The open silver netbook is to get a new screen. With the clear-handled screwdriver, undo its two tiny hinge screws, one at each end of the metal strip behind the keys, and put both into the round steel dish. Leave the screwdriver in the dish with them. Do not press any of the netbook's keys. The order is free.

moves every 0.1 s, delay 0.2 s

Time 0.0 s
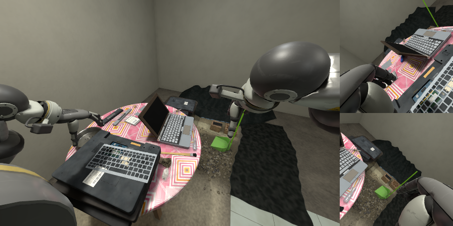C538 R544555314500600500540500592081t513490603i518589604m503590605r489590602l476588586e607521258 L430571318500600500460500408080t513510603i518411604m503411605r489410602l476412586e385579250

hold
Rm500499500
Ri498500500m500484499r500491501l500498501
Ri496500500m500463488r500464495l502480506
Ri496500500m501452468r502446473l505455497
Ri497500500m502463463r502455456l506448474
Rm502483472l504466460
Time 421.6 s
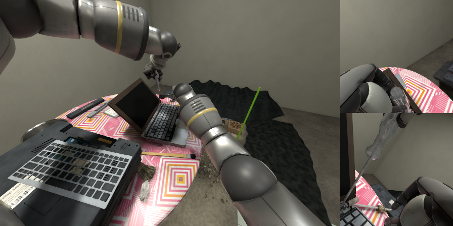C538 R503578388487590541503459591007t513525605i513553606m506537562r492534555l482533550e538559277 L484549383513593535588505453007t511475603i513448606m505462552r491464547l482465543e436491312

L502505500499480499500
L500505500499485500500
L499505500499493500500
hold
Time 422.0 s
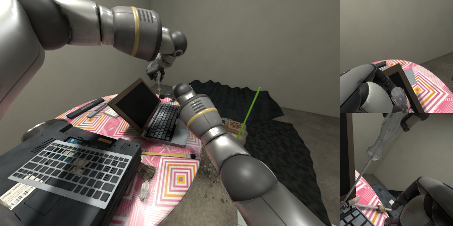C538 R503578388487590541503459591007t513525605i513553606m506537562r492534555l482533550e538559277 L484549383505593537597504477008t514476604i513449605m505462552r491464547l482465543e441498316

hold
Le496514504
L500504501499499500500
hold
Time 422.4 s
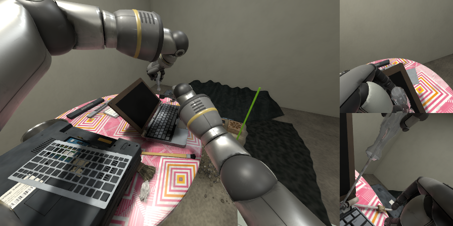C538 R503578388487590541503459591007t513525605i513553606m506537562r492534555l482533550e538559277 L484549383504593537598504478008t514476604i513449605m505462552r491464547l482465543e441500317

hold
hold
hold
Lt506482494i503516494
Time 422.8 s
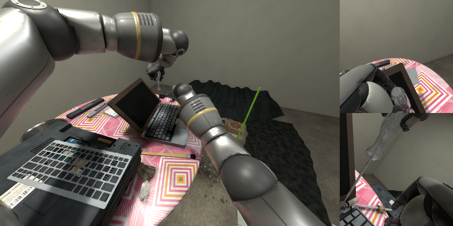C538 R503577388487590541503459591007t513525605i513553606m506537562r492534555l482533550e538559277 L484548383504593537598504479008t514476604i513449605m505462552r491464547l482465543e441501317

hold
hold
Li501517493
L500503500
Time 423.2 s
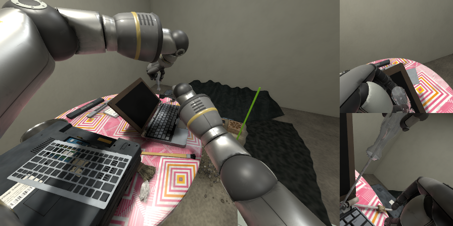C538 R503577388487590541503459591007t513525605i513553606m506537562r492534555l482533550e538559277 L484548383504593537598504479007t514475604i515449606m505462552r491464547l482465543e441501317

hold
L500502501
hold
L500502500
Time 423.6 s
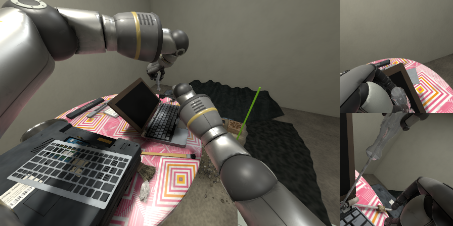C538 R503577388487590541503459591007t513525605i513553606m506537562r492534555l482533550e538559277 L484548383504593537598504479007t514476604i514449605m505462552r491464547l482465543e441501317

L499501500500503500500
L499501501500510500500
L499501501500516500500
L499500500500518501500t501482494i503515494
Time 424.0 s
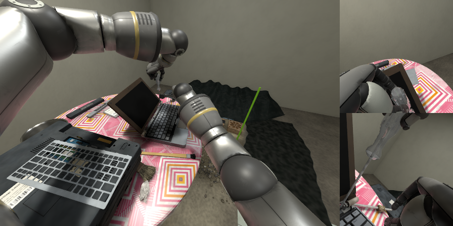C538 R503577388487590541503459591007t513525605i513553606m506537562r492534555l482533550e538559277 L484548383506593536596504472007t518476604i513450605m505462552r491464547l482465543e438501317

L499500500501518501500
L500501501501518500500t498482494
L499501501500518500500
L499501501500518500500
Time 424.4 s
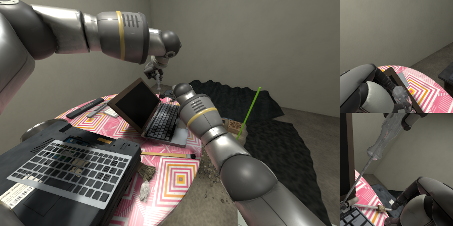C538 R503577388487590541503459591007t513525605i513553606m506537562r492534555l482533550e538559277 L484548383515593534584506446007t519476604i514450605m505462552r491464547l482465543e430500315

L499501501500519500500
L500501501500519501500
L499501501500518501500
L499501501500518500500t498482494i502516494
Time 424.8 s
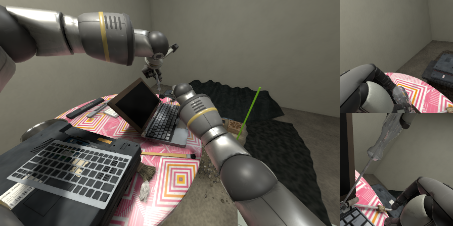C538 R503577388487590541503459591007t513525605i513553606m506537562r492534555l482533550e538559277 L484548383523593529565507425007t518476604i514450605m505462552r491464547l482465543e421501312

L499501500500514500500
L500501500500507500500
hold
L500502500500500500500
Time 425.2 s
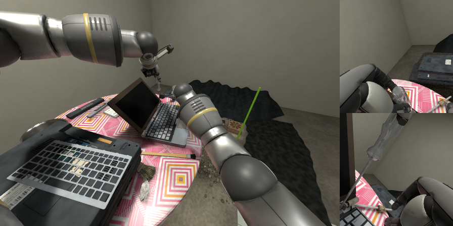C538 R503577388487590541503459591007t513525605i513553606m506537562r492534555l482533550e538559277 L483548383528593524549508413007t516475604i515449605m505462552r491464547l482465543e415502310

hold
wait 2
L500501501
L500501501500503500500
L500501501500511500500
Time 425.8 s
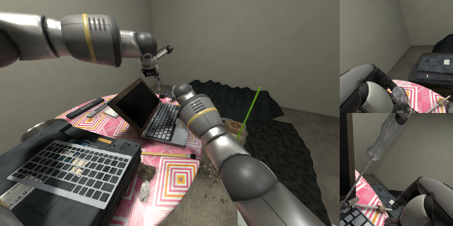C538 R503578388487590541503459591007t513525605i513553606m506537562r492534555l482533550e538559277 L483548383528593524549508413007t516475604i515449605m505462552r491464547l482465543e415502310

L499501501500517501500
L499501501500519501500
L500501501500520501500
L500501501500520500500
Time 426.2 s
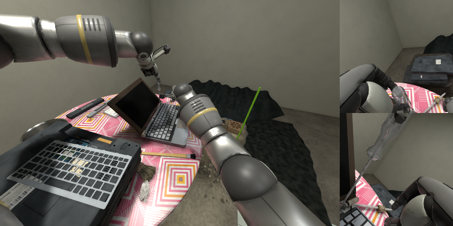C538 R503577388487590541503459591007t513525605i513553606m506537562r492534555l482533550e538559277 L484548383531593519532508406007t516475604i515449605m505462552r491464547l482465543e411504308

L500501502500519500500
L500501502500519501500
L500501501500519501500
L500501501501519500500
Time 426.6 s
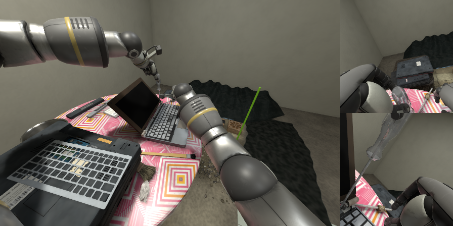C538 R503578388487590541503459591007t513525605i513553606m506537562r492534555l482533550e538559277 L484548383534594509503508400007t516475604i515449605m505462552r491464547l482465543e407506306

L500501501501519500500
L500501501500519501500t499483494i501517493
L500500501500519501500
L501500501500520501500
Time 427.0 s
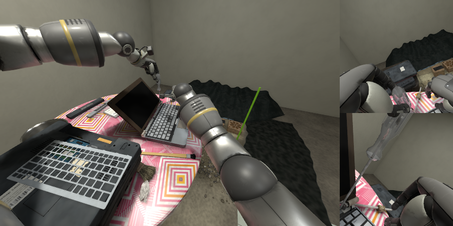C538 R503578388487590541503459591007t513525605i513553606m506537562r492534555l482533550e538559277 L484548384535594500474509404007t516475604i515449605m505462552r491464547l482465543e406509306

L501501501501520501500
L501501501501519501500
L500501501500519501500
L501501501500520501500
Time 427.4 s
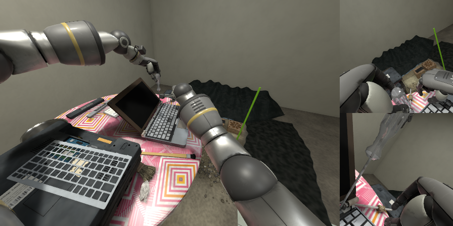C538 R503578388487590541503459591007t513525605i513553606m506537562r492534555l482533550e538559277 L484548384532594490447509416007t514476604i513449605m505462552r491464547l482465543e408512309

L501501501501520501500
L501501501501519501500
L501501501500519501500
L501501500500519501500
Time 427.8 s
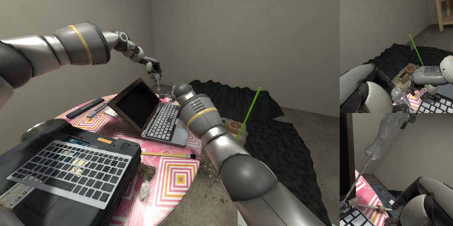C538 R503577388487590541503459591007t513525605i513553606m506537562r492534555l482533550e538559277 L484548384527595482424509435007t514476604i513449605m505462552r491464547l482465543e414515312

L501501500501519501500
L501501501501519501500
L502500501500519501500
L501501500500519501500
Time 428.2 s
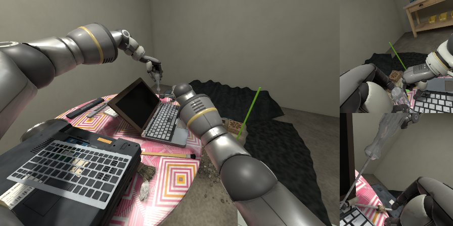C538 R503577388487590541503459591007t513525605i513553606m506537562r492534555l482533550e538559277 L484548384519595476409509460007t514476604i513449605m505462552r491464547l482465543e425517317

L501501500500516501500
L501501500500508500500
Lt499482494
hold
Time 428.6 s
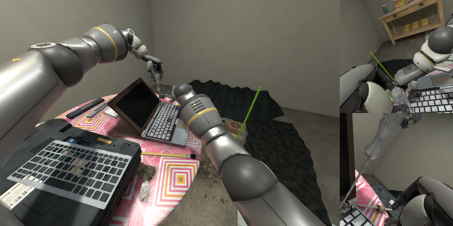C538 R503578388487590541503459591007t513525605i513553606m506537562r492534555l482533550e538559277 L485548384512595472402508484007t514476604i513449605m505462552r491464547l482465543e438517320

L500501500500500501500
hold
L500502501
L500503501500496500500
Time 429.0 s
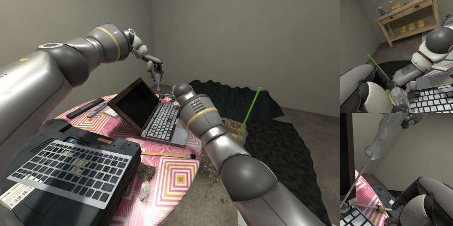C538 R503578388487590541503459591007t513525605i513553606m506537562r492534555l482533550e538559277 L484548384512595472401508485007t513475604i513449605m505462552r491464547l482465543e438517320

L500503500500489500500
L498503500500483500500
L498503500500481499500
L499503500500480499500
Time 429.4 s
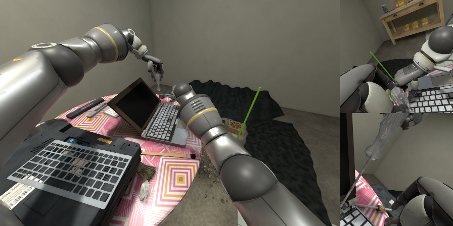C538 R503577388487590541503459591007t513525605i513553606m506537562r492534555l482533550e538559277 L484548384515595474404507474007t513475604i513449605m505462552r491464547l482465543e429517318

L499504500499480499500
L499504500499481499500
L499504500500481499500
L499503500500480500500
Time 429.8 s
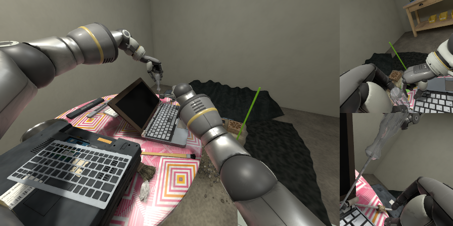C538 R503578388487590541503459591007t513525605i513553606m506537562r492534555l482533550e538559277 L484548384523595479415508447007t511475604i513449605m505462552r491464547l482465543e417515314

L499504499500480500500t504483495
L499504499500481499500
L499504500499481499500
L499504500499480499500
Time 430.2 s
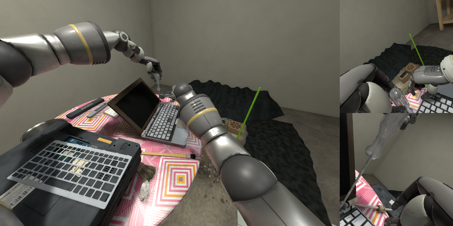C538 R503578388487590541503459591007t513525605i513553606m506537562r492534555l482533550e538559277 L484548384528595486434509425007t510475604i513449605m505462552r491464547l482465543e409512310

L499504499500480499500
L499504499500480499500t506482495
L500505499499481499500
L500504499499481499500
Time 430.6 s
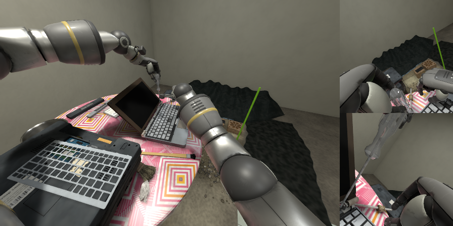C538 R503577388487590541503459591007t513525605i513553606m506537562r492534555l482533550e538559277 L484548384533594495459509409007t509475604i513449605m505462552r491464547l482465543e407507307

L500504499500480499500t508482494i503517494
L500505499500480499500
L500505499499480500500
L500504499499480500500
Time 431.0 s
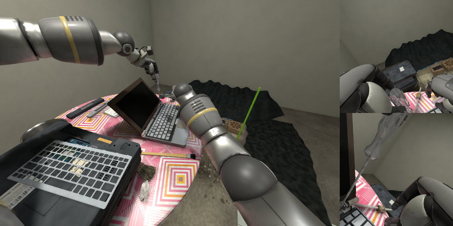C538 R503577388487590541503459591007t513525605i513553606m506537562r492534555l482533550e538559277 L484548384535594504486510401007t510475604i513449605m505462552r491464547l482465543e407503305

L501504499499480499500
L500504500500480499500
L500505499500480499500t509484495
L500505499499480499500
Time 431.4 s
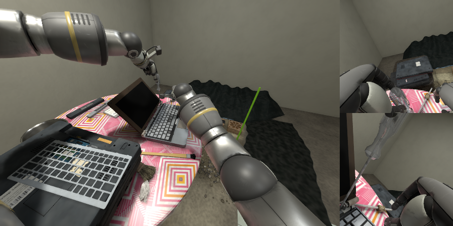C538 R503577388487590541503459591007t513525605i513553606m506537562r492534555l482533550e538559277 L484548384533593513516509402007t510474604i514448606m505462552r491464547l482465543e411499306

L500505499499481500500
L501505499499480500500
L501505499499480499500
L501505500499480499500t510484495
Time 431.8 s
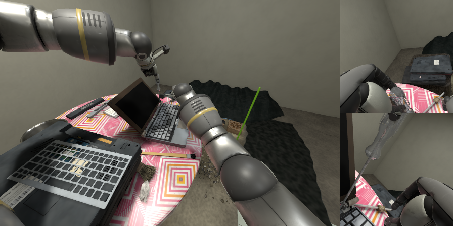C538 R503577388487590541503459591007t513525605i513553606m506537562r492534555l482533550e538559277 L483548383529593522543508410007t510474604i514448606m505462552r491464547l482465543e417496308

L500506500499480500500
L501505499499480500500
L501505499499480499500
L501505500499480499500
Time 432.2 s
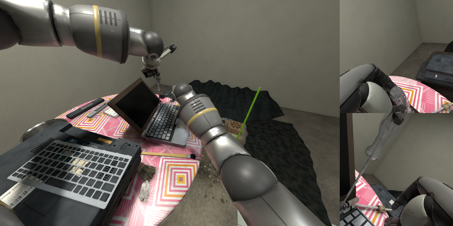C538 R503577388487590541503459591007t513525605i513553606m506537562r492534555l482533550e538559277 L484548383522593529567507426007t512474604i514448606m505462552r491464547l482465543e425494311

L501504500499480500500
L501505499499480500500
L501505499499480499500
L501504500499480499500
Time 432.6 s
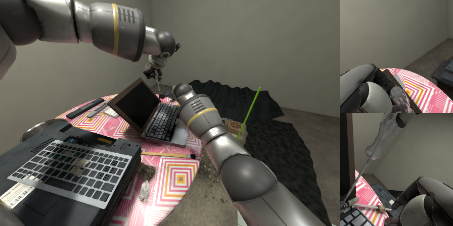C538 R503577388487590541503459591007t513525605i513553606m506537562r492534555l482533550e538559277 L484548383514593534586506449007t512474604i514448606m505462552r491464547l482465543e434493313

L501504500499480499500
L501505500500484500500t510483494
L500505500500492500500
L500504500499497500500
